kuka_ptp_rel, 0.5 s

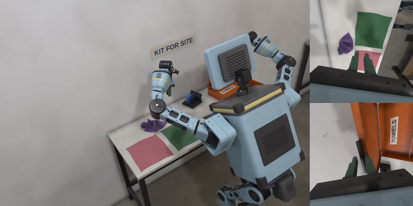R joints 138 62 -82 80 -94 74 -77, 645 -448 376, 70 8 -71, -71 -8 -70, 23. L joints 135 37 -77 83 -78 116 -46, 530 240 326, -1 1 -100, -99 10 1, 16. Torso joints 397. Base. Camera -686 904 1213, 75 -34 -56, -49 -86 -13

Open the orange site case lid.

R: PTP_REL {A1 -0.02, A2 -1.67, A3 -0.12, A4 -2.41, A5 -0.12, A6 -0.12, A7 -0.57}
R: GRIP(22.4)
L: PTP_REL {A1 -0.14, A2 0.03, A3 -0.05, A4 0.03, A5 -0.04, A6 -0.09, A7 -0.03}
